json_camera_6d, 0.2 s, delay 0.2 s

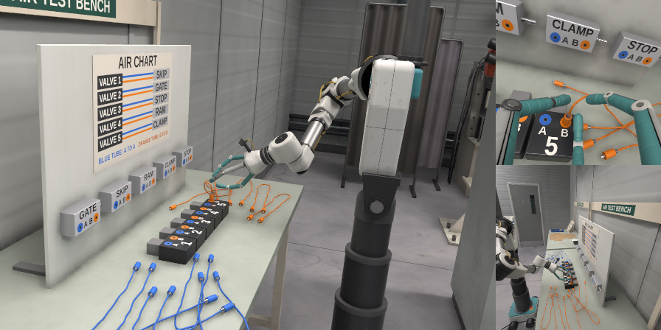R -111 52 1638, -82 38 44, 47 -2 88, 26, tips 0 -20 200, 17 10 199, -17 9 200. Base. Camera 607, 7 -96 -26
{"arm": {"position": [-0.111, 0.052, 1.638], "rotation": [-0.343, -0.925, 0.164, 0.466, -0.016, 0.885], "gripper": 0.026, "thumb": [0.000, -0.020, 0.200], "index": [0.017, 0.010, 0.199], "middle": [-0.017, 0.009, 0.200]}, "base": [0.000, 0.000, 0.000]}

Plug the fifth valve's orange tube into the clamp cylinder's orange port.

{"arm": {"position": [-0.125, 0.040, 1.640], "rotation": [-0.202, -0.858, 0.473, 0.655, 0.240, 0.716], "gripper": 0.026, "thumb": [0.000, -0.020, 0.200], "index": [0.017, 0.010, 0.199], "middle": [-0.017, 0.010, 0.200]}, "base": [0.000, 0.000, 0.000]}
